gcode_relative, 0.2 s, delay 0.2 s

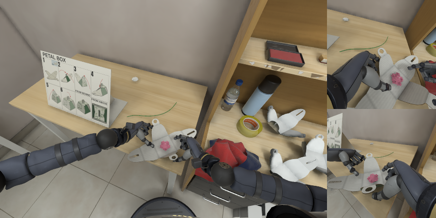R 375 -70 47, 20 67 -72, 98 -13 15, 54, tips 15 -1 124, 15 94 125, 7 43 74, -10 40 65, -21 39 59. L 443 32 43, -14 -70 -70, -99 7 14, 56, tips 15 2 125, 15 -95 126, 6 -43 74, -9 -40 66, -21 -39 60. Base. Head -3 52. Camera 125 -3 652, 62 -3 -79, -5 -100 0

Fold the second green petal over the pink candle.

T1 G91 G1 X3.8 Y1.3 Z0.4 A0.1 B0.7 C0.0 S54.4
T1 M100 (thumb) 0.2 -1.3 -0.8
T2 G91 G1 X-2.5 Y-1.5 Z0.0 A-0.3 B-0.2 C-0.2 S56.1
T2 M100 (thumb) 0.0 -1.0 0.0
